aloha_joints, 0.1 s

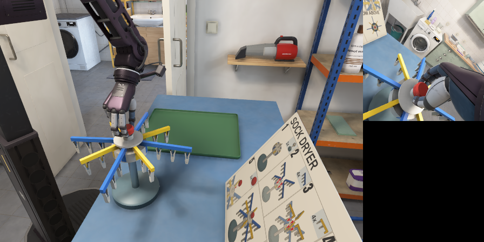R joints 51 112 -114 105 69 -63 164, 23 -561 222, 0 0 -100, -93 -38 0, 27, tips 13 19 104, 20 58 105, 4 58 105, -8 34 48, -18 34 43. Torso joints 921. Base. Camera -286 -998 556, 66 55 -52, 64 -77 -1
[0.891, 1.952, -1.989, 1.835, 1.201, -1.093, 2.854, 0.33, 0.013, 0.019, 0.104, 0.020, 0.058, 0.105, 0.004, 0.058, 0.105, -0.008, 0.034, 0.048, -0.018, 0.034, 0.043, 0.921, 0.000, 0.000, 0.000]

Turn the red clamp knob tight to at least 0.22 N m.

[0.928, 1.910, -1.971, 1.686, 1.500, -1.175, 2.914, 0.15, 0.014, 0.032, 0.101, 0.019, 0.052, 0.104, 0.004, 0.051, 0.103, -0.008, 0.035, 0.047, -0.018, 0.034, 0.044, 0.921, 0.000, 0.000, 0.000]
